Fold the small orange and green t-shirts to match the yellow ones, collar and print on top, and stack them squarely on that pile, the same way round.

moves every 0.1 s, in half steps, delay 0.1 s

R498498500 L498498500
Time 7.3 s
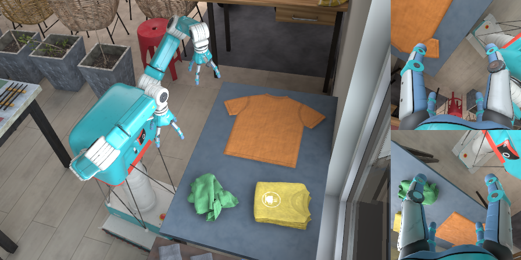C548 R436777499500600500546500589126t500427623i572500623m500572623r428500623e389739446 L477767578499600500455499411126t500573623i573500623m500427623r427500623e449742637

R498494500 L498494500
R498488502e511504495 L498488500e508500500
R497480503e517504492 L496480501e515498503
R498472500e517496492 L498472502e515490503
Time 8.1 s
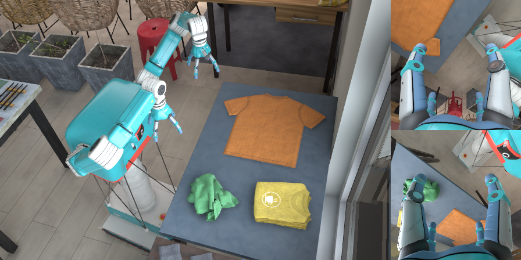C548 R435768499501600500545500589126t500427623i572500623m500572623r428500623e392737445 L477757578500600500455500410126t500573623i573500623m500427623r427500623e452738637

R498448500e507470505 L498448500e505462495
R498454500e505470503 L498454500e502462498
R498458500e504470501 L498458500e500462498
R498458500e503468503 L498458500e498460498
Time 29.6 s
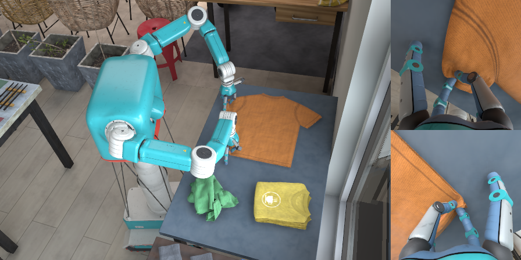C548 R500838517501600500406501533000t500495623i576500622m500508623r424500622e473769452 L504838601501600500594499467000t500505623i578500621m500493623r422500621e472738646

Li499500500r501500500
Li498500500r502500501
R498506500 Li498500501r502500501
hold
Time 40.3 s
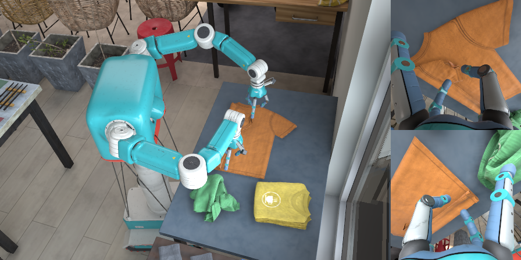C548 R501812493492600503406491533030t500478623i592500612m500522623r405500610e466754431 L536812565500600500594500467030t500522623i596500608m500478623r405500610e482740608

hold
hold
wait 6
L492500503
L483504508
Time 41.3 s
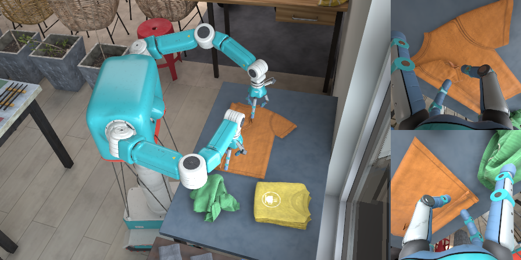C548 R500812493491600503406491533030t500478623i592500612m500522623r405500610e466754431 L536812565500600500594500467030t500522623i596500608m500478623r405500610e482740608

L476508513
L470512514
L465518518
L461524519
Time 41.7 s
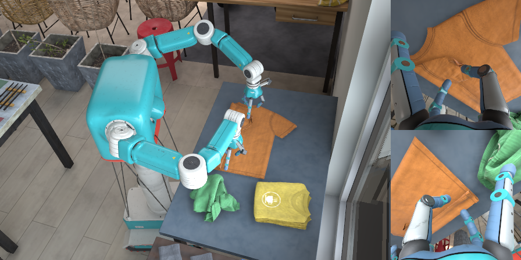C548 R500812493491600503406491533030t500478623i592500612m500522623r405500610e466754431 L531815568500600500594500467030t500522623i596500608m500478623r405500610e481738613

L461532517
L466536516
L470542512
L477546509
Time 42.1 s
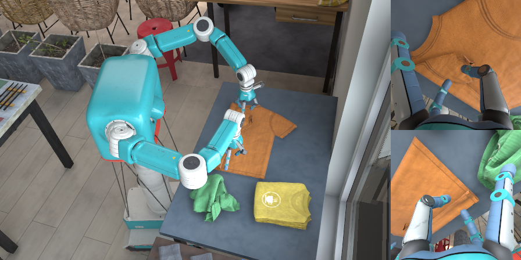C548 R500812493491600503406491533030t500478623i592500612m500522623r405500610e466754431 L524822571500600500594500467030t500522623i596500608m500478623r405500610e481738620

L481550508
L488550502
L511536495
L536520487
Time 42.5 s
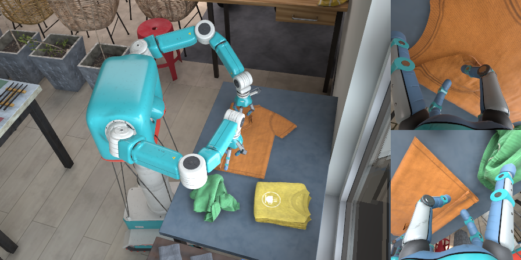C548 R500812493491600503406491533030t500478623i592500612m500522623r405500610e466754431 L521834572500600500594500467030t500522623i596500608m500478623r405500610e481742621

L551508480
L557502477
L559500478500500498500
L559498480
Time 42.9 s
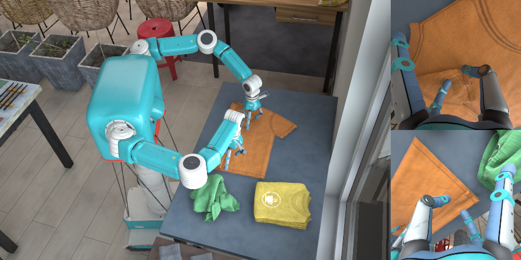C548 R500812493491600503406491533030t500478623i592500612m500522623r405500610e466754431 L532836568499600500594501467030t500522623i596500608m500478623r405500610e483751612

L545496484
L530490488
L519478492
L511462493
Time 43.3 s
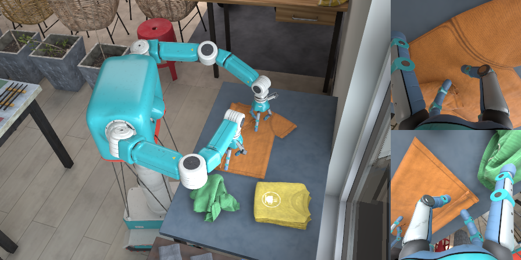C548 R500812493491600503406491533030t500478623i592500612m500522623r405500610e466754431 L541835565500600500594500467030t500522623i596500608m500478623r405500610e482758601

L507448491
L505442493
L503442494
L501448496
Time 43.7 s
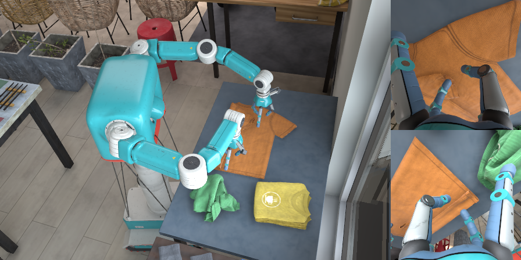C548 R500812492491600503406491533030t500478623i592500612m500522623r405500610e466754431 L543825564500600500594500467030t500522623i596500608m500478623r405500610e482754599

L498458498
L496468497
hold
L498492500
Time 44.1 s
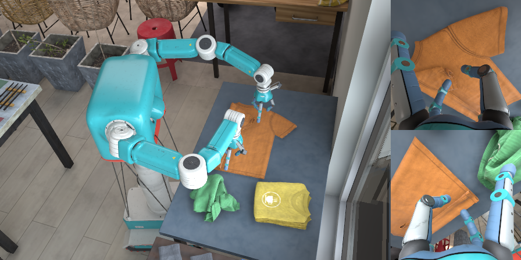C548 R500812493491600503406491533030t500478623i592500612m500522623r405500610e466754431 L543817563500600500594500467030t500522623i596500608m500478623r405500610e482749600

hold
hold
hold
R494498501 L494498501 B502500500
R488498500 L486498500 B505500500
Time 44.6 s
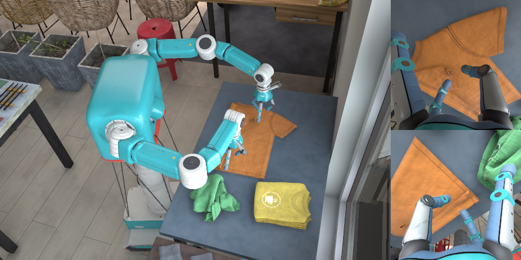C548 R500812493491600503406491533030t500478623i592500612m500522623r405500610e466754431 L543817563500600500594500467030t500522623i596500608m500478623r405500610e482749599

R482498500 L482498502 B508500500
R478496501e493492489 L478496501 B510500500
R473496503 L473496503 B512500500
R472496500 L471496502e499476520 B514500500
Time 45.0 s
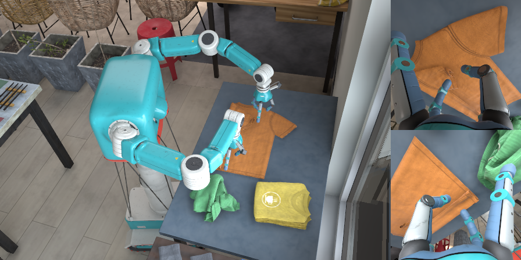C548 R500812493492600503406491532030t500478623i592500612m500522623r405500610e468753429 L543817563500600500594500467030t500522623i596500608m500478623r405500610e485746604

R472498500 L471496502 B514500500
R474498501 L474498501 B512500500
R476496501 L475496503 B511500500
R482496502 L482496502 B509500500
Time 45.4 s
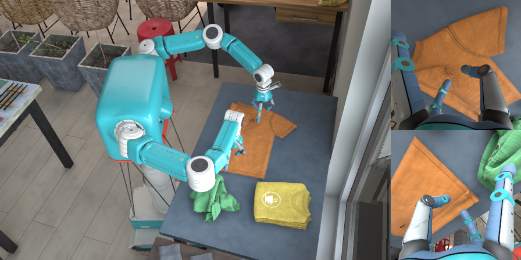C548 R500812493491600503406491532030t500478623i592500612m500522623r405500610e472752427 L543817563500600500594500467030t500522623i596500608m500478623r405500610e491741608

R490498499 L490496501 B505500500
R494498501 L494498501
L494496503500498500500 B501500498
R497496506 L493496505 B502500495
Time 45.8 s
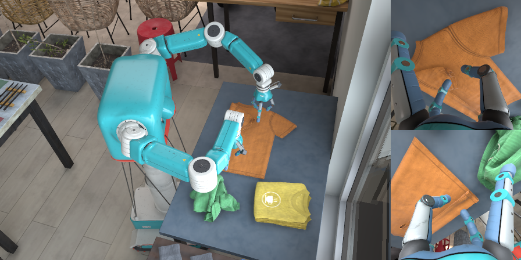C548 R500812493491600503406491533030t500478623i592500612m500522623r405500610e474752426 L543817563500600500594500467030t500522623i596500608m500478623r405500610e493740610

R499498506500498500500 L495498507 B502500491
R495498505 L491498507 B503500488
R491496507500498500500 L487494510500498500500 B503499486
R495498511500496500500 L486496517500496500500 B504499484
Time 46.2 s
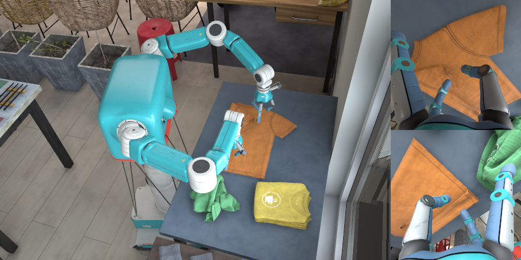C548 R500812492492600503406491534030t500478623i592500612m500522623r405500610e474753426 L543817562500600500594500466030t500522623i596500608m500478623r405500610e495739610

R497498514500496500500 L486498523500494500500 B505498482
R498498518500494500500 L484498527500494500500 B505497481
R498496522500494500500 L482498533500494500500 B506496481
R497496524500492500500 L480496537500492500500 B506495480
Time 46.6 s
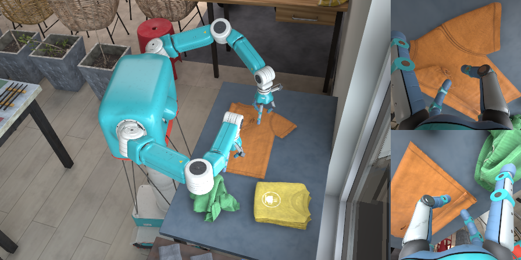C548 R499812490491600503407491535030t500478623i592500612m500522623r405500610e471753425 L544817559500600500593500464030t500522623i596500608m500478623r405500610e500737611

R499498526500492500500 L480496539500492500500 B506494481
R499498528500490500500 L479496542500490500500 B507494481
R500496528500490500500 L478496542500490500500 B507493481
R502498528500490500500 L479498544500490500500 B506491482
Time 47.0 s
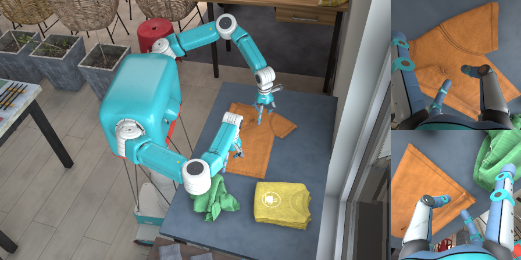C548 R499812490491600503407491536030t500478623i592500612m500522623r405500610e469753425 L544816558500600500593500464030t500522623i596500608m500478623r405500610e507733613

R499498530500492500500 L477498545500492500500 B506491480
R497496528500492500500 L478496541500492500500 B505490481
R500498526500492500500 L480496537500492500500 B505488483
R500498526500492500500 L479496538500492500500 B504488482
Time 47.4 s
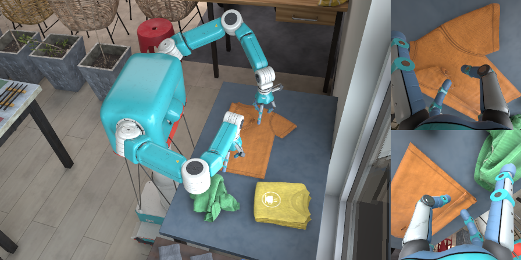C548 R499812490491600503407490536030t500478623i592500612m500522623r405500610e468754426 L544817559500600500593500464030t500522623i596500608m500478623r405500610e513730615

R500498522500492498500 L481496534500492500500 B504487485
R500496522500492498500e512494519 L482498536500492502500 B504486486
R500496520500494500500 L484498530500494502500 B503485488
R500498518500494500500 L487498526500494500500 B502484491
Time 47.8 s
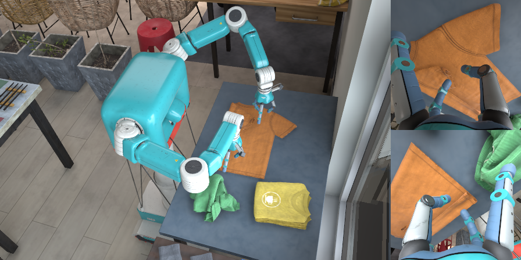C548 R500812490492600503407491536030t500478623i592500612m500522623r405500610e467754427 L544817560500600500593500464030t500522623i596500608m500478623r405500610e518728617

R498498516500494500500 L487498524500494500500 B501484491
R499496510 L490496518 B501484493
R501496506502498500500 L494496511500498500500 B501484494
R501498504 L497496507
